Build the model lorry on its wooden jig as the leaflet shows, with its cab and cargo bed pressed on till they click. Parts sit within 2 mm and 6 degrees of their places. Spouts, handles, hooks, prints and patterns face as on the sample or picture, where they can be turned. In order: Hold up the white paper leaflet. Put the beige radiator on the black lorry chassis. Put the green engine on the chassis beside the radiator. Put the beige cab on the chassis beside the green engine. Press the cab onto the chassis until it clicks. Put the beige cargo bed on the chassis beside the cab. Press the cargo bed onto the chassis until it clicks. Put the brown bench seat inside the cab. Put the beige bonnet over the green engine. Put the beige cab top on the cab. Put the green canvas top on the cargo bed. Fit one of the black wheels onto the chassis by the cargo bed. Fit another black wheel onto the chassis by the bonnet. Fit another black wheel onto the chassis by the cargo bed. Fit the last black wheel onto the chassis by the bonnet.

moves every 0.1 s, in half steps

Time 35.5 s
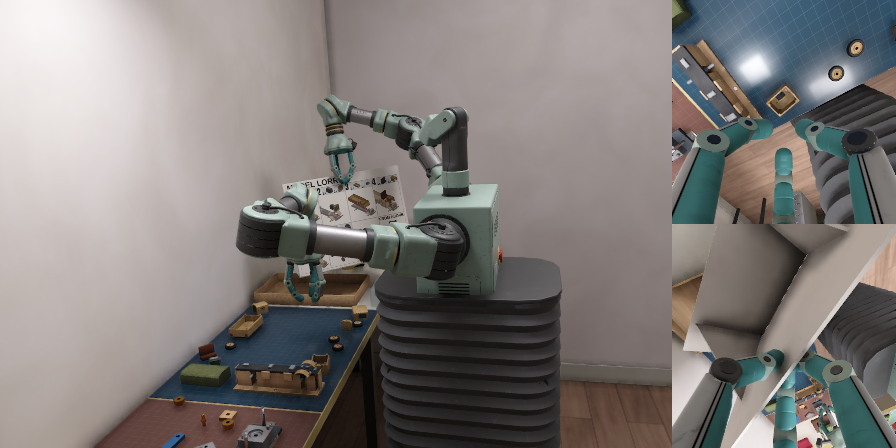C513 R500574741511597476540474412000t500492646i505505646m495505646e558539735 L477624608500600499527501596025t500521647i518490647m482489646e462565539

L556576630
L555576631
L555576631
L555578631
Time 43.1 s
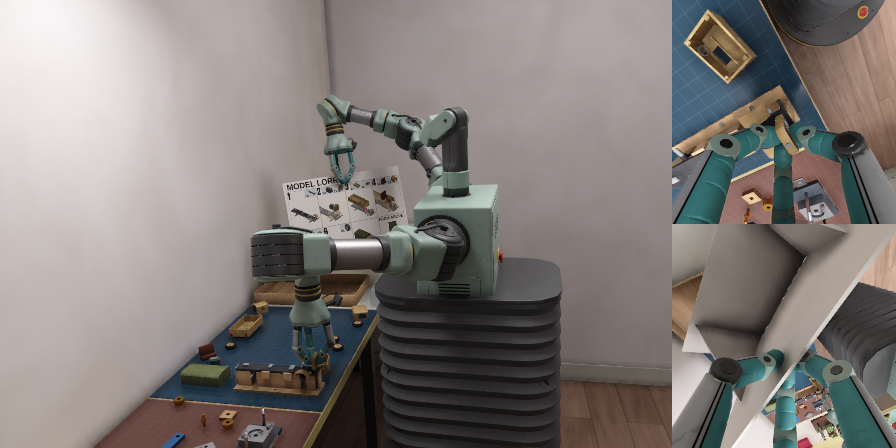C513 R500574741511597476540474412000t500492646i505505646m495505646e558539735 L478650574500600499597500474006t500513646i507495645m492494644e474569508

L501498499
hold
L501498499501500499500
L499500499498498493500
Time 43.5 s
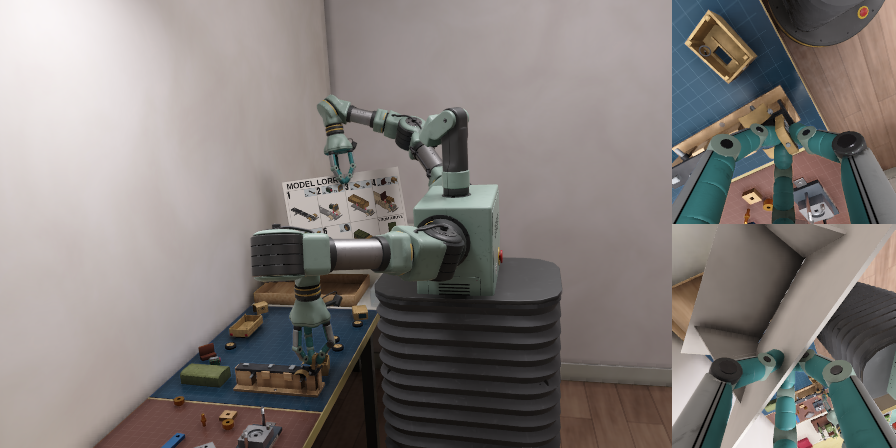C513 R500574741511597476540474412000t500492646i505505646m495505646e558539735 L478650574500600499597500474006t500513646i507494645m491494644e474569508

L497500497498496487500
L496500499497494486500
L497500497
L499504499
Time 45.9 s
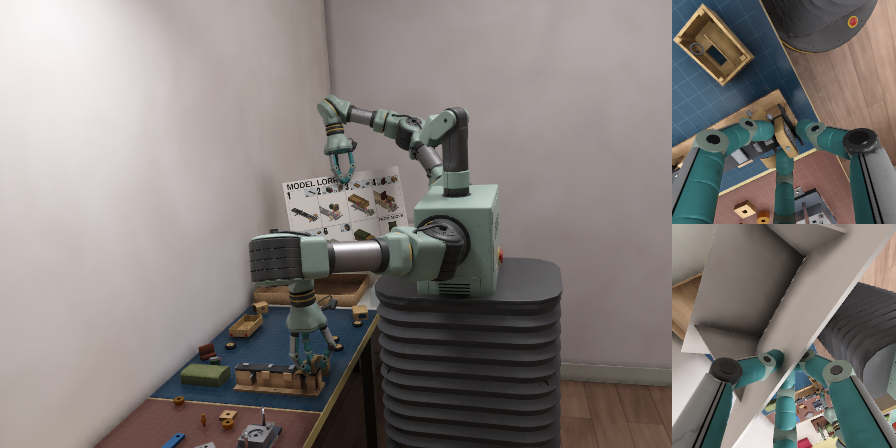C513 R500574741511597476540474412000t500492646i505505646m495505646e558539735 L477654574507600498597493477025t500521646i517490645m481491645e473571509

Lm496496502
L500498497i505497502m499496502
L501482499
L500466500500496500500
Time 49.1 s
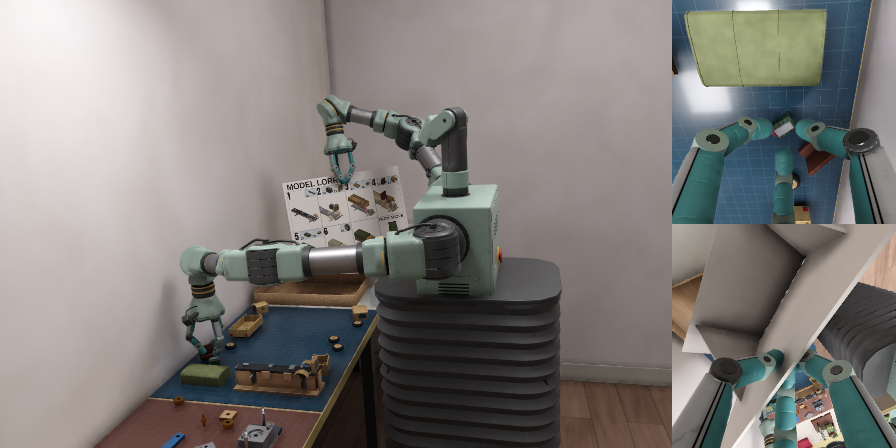C513 R500574741511597476540474412000t500492646i505505646m495505646e558539735 L407660617501600500403501475026t500522646i518490647m482489646e460591570

L499516501501480501500
hold
hold
hold
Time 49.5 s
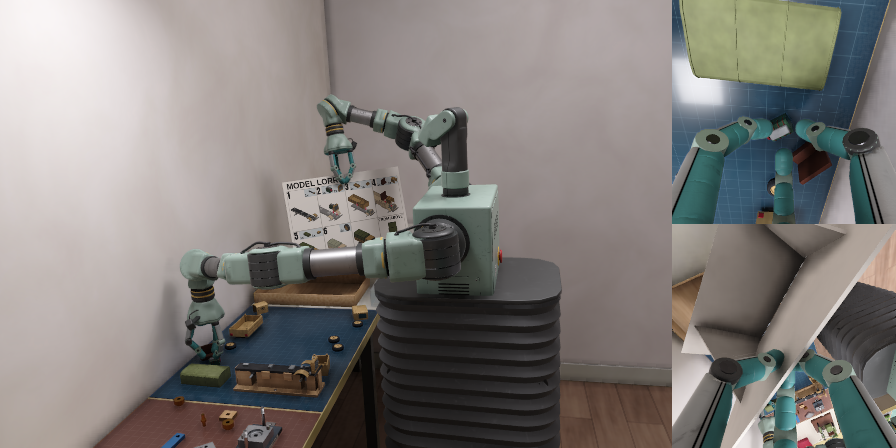C513 R500574741511597476540474412000t500492646i505505646m495505646e558539735 L406662617500600500406500467026t500522646i518490647m482489646e460593571

hold
hold
hold
L507496496
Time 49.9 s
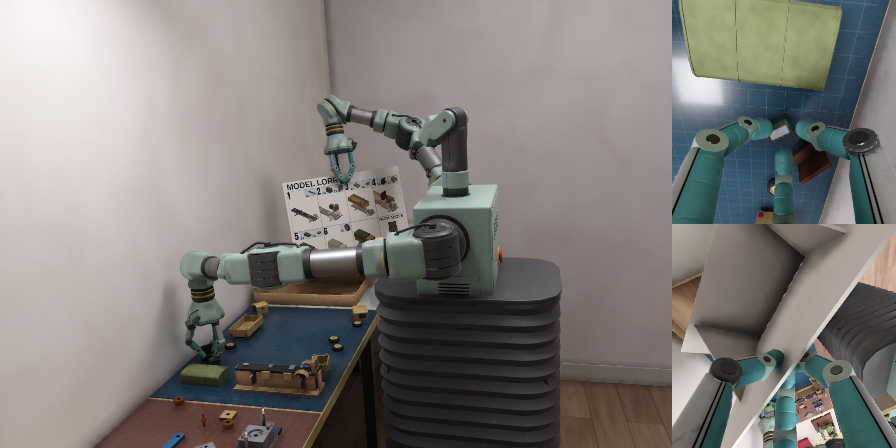C513 R500574741511597476540474412000t500492646i505505646m495505646e558539735 L406662617500600500406500467026t500522646i518490647m482489646e460593571

hold
hold
hold
hold
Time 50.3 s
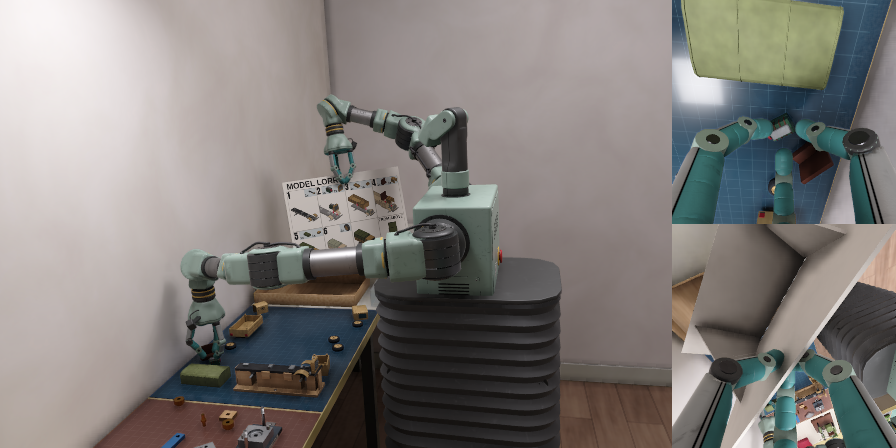C513 R500574741511597476540474412000t500492646i505505646m495505646e558539735 L407662617500600500406500467026t500522646i518490647m482489646e460593571

Lt500503500i502498500m497499500
L503500494
L503506494t500502500
L504514496
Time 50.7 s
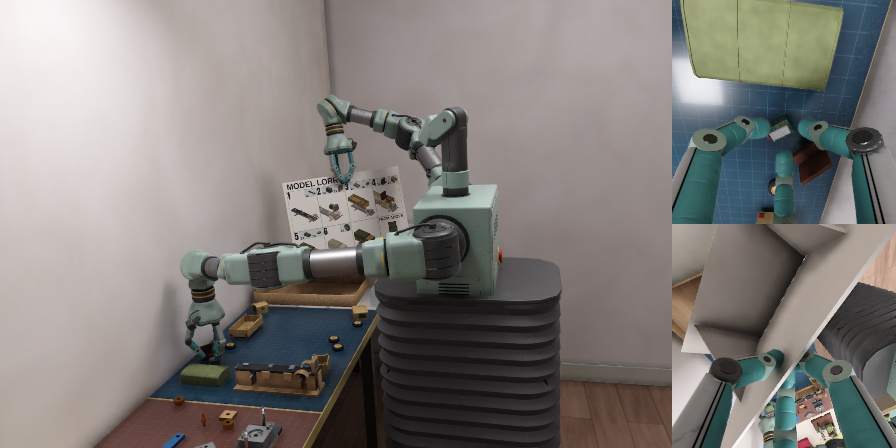C513 R500574741511597476540474412000t500492646i505505646m495505646e558539735 L407663617500600500406500467031t500524646i520488647m479488646e460593571

L504520496i501500500
L506522497
L503518497
L503512497
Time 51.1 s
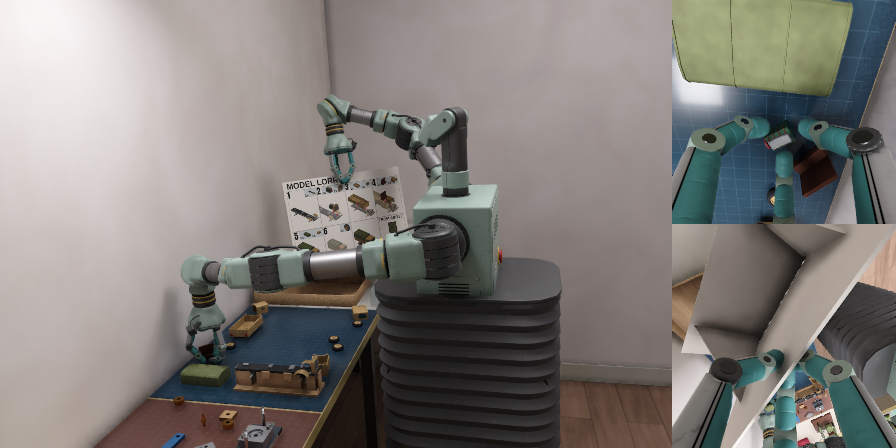C513 R500574741511597476540474412000t500492646i505505646m495505646e558539735 L407666617501600500406500467032t500524646i521488647m479488646e460595571

hold
hold
L506498497
hold
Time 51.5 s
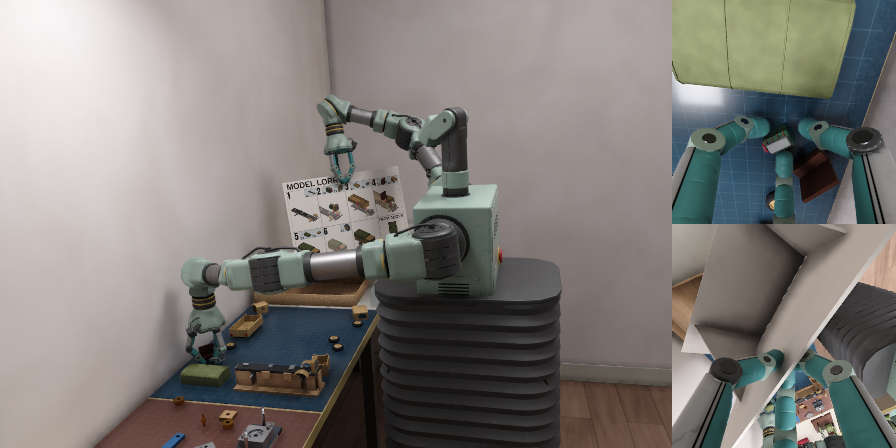C513 R500574741511597476540474412000t500492646i505505646m495505646e558539735 L406667617500600500406500467032t500524646i521488647m479488646e460596572

hold
hold
Lt500492500i493504500m507503500
Lt500497500i498501500m502501500
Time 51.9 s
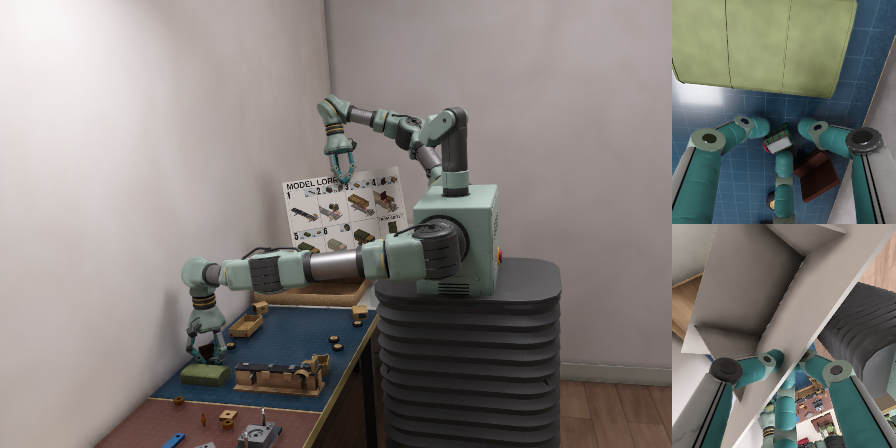C513 R500574741511597476540474412000t500492646i505505646m495505646e558539735 L407667617500600500406500467029t500522647i520489647m480489646e460596572

Lt500495498i493504497m506503497
Lt500495500i495503500m504502500
Lt500496501i497502501m503501501
Li502498501m498498501
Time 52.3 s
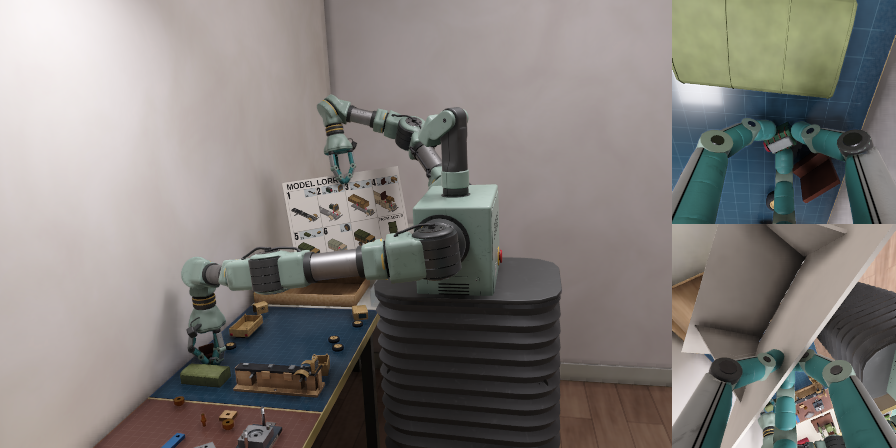C513 R500574741511597476540474412000t500492646i505505646m495505646e558539735 L407667617500600500406500467019t500516647i516492647m484491647e460596572

Lt500499499i497501498m503501499
Lt500495497i491505495m508505496
Lt500492495i486508493m513508493
Lt500491495m513507493
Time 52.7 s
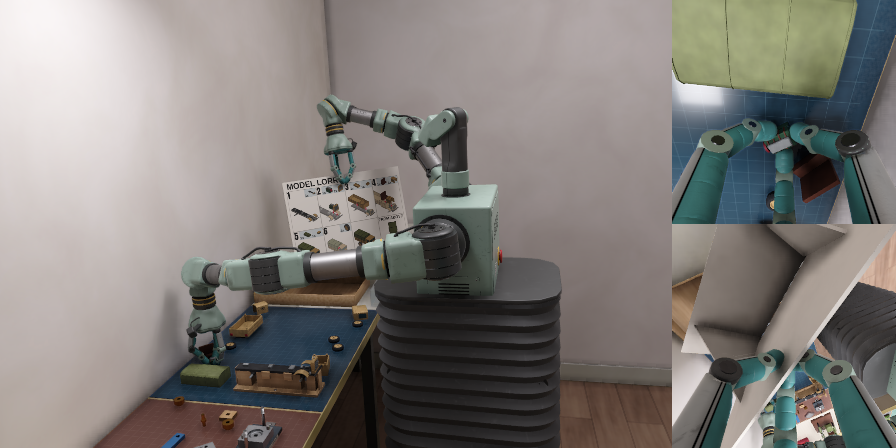C513 R500574741511597476540474412000t500492646i505505646m495505646e558539735 L407667617500600500406500467017t500515646i515492646m484491646e460596572

L505488494500502500500t500492496
L510474493500504500500
L521458484500508500500
L543446469500516500500
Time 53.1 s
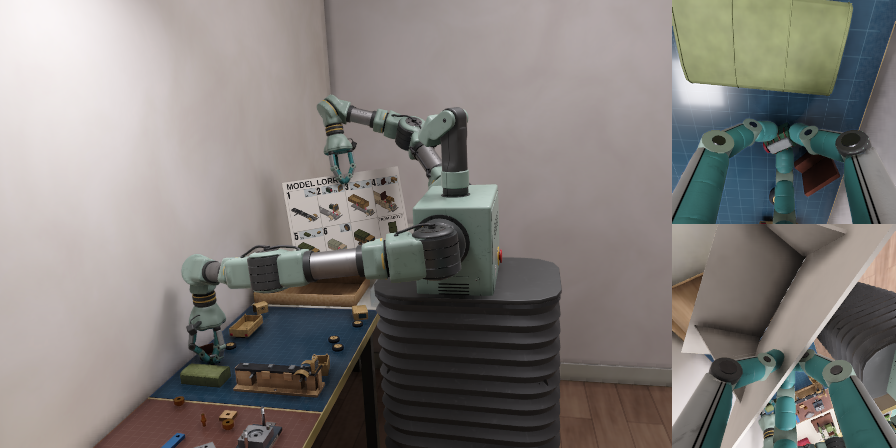C513 R500574741511597476540474412000t500492646i505505646m495505646e558539735 L407665617501600500405500469015t500514645i514493646m485492646e460594570

L567440453500522500500
L590440439500526500500
L607444430500526500500
L619448423500528500500
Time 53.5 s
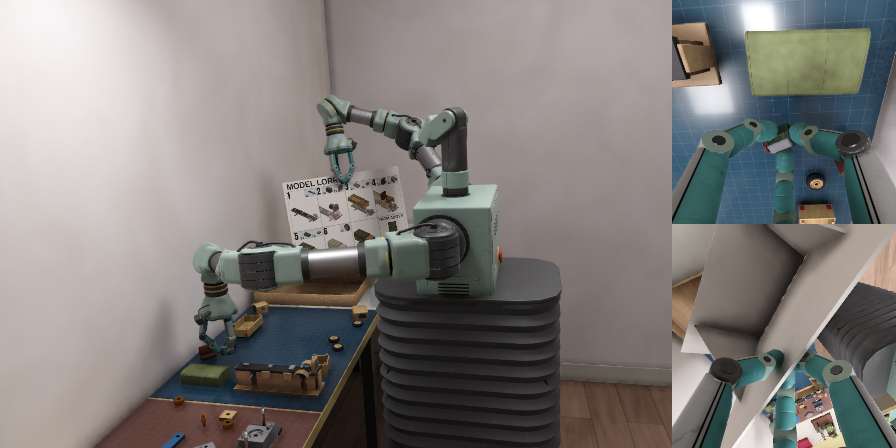C513 R500574741511597476540474412000t500492646i505505646m495505646e558539735 L419656609500600500402500481015t500514645i514493646m485492646e458586551

L629454419500530500500
L635458413501532499500
L637464410500532497500
L639468408500532497500
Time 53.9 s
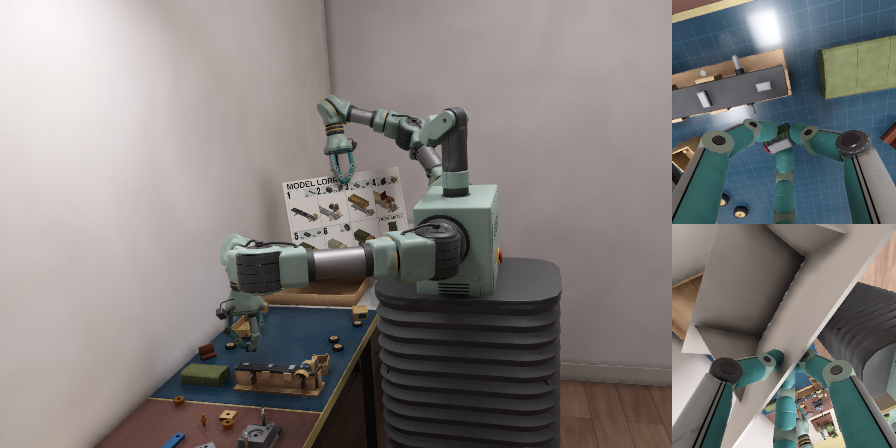C513 R500574741511597476540474412000t500492646i505505646m495505646e558539735 L439649596499600500400499497015t500514645i514493646m485492646e462581530

L639474411499532499500
L632482416499532499500
L621492422499530499500
L601504433500528497500
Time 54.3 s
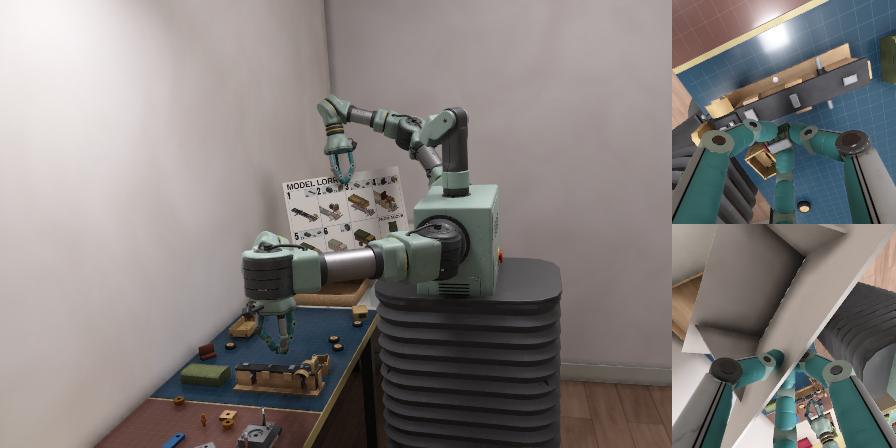C513 R500574741511597476540474412000t500492646i505505646m495505646e558539735 L459646583499600500401499514015t500514645i514493646m485492646e469579514

L582514445500524497500
L557522463501516499500
L533524476500510500500e509510484
L517518488e503506494
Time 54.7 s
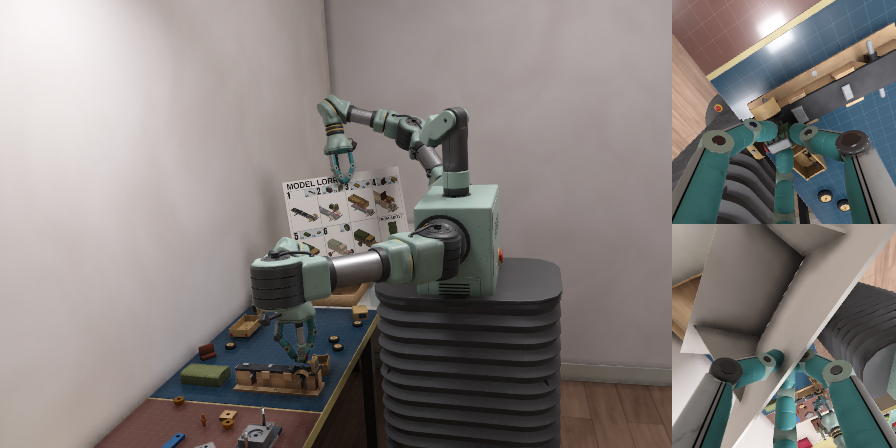C513 R500574741511597476540474412000t500492646i505505646m495505646e558539735 L470649576500600500403500525015t500514645i514493646m485492646e473581507

Le499500504
hold
hold
hold
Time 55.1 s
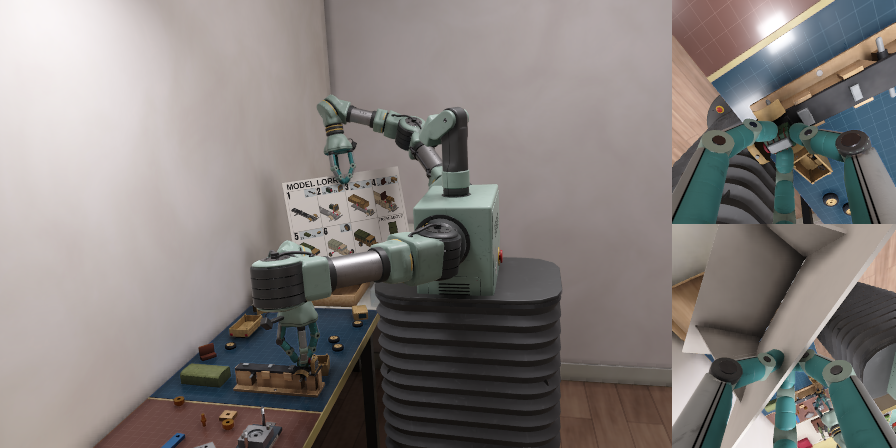C513 R500574741511597476540474412000t500492646i505505646m495505646e558539735 L471651576500600500403500526015t500514645i514493646m485492646e473581507

hold
Lt500494497i487506493m513505493
hold
L499500499
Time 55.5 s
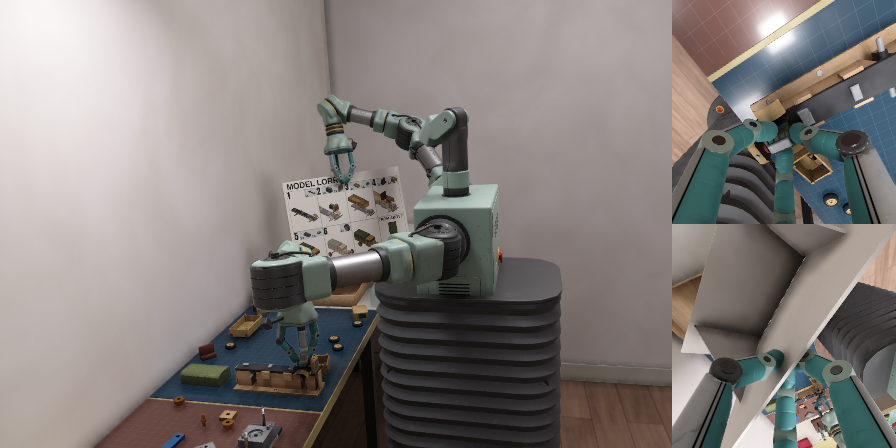C513 R500574741511597476540474412000t500492646i505505646m495505646e558539735 L471651576500600499403500526015t500514645i514493646m485492645e473581507

hold
L499500499
hold
hold
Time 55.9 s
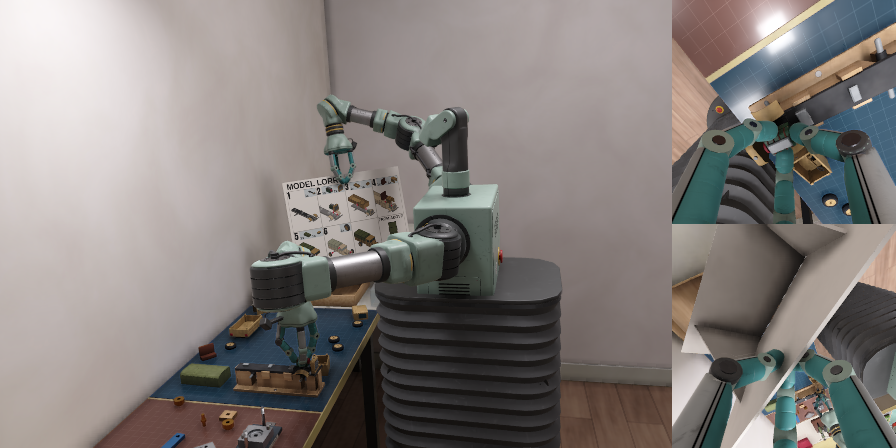C513 R500574741511597476540474412000t500492646i505505646m495505646e558539735 L470651576500600500403500526015t500515645i514493646m485492645e473581507

hold
L504498498500498497500
L507498498498496496500
L508500497498494496500
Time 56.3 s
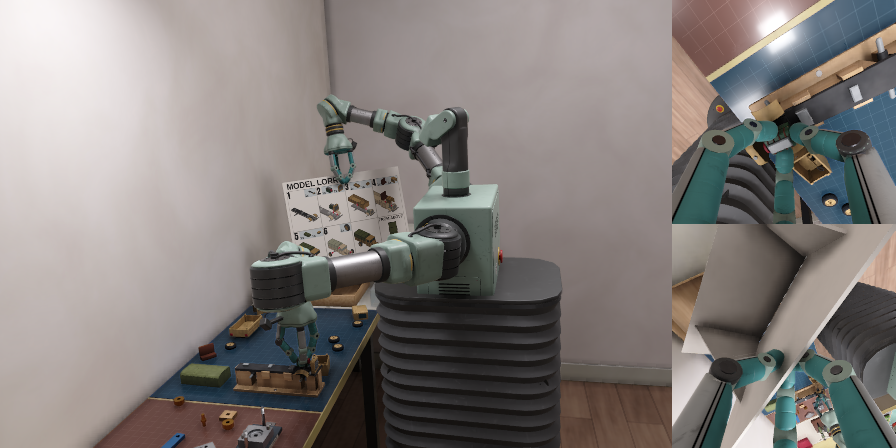C513 R500574741511597476540474412000t500492646i505505646m495505646e558539735 L470651576501600499403501525015t500515645i514493646m485492645e473581507

hold
L506504497
L504510498
L503516497
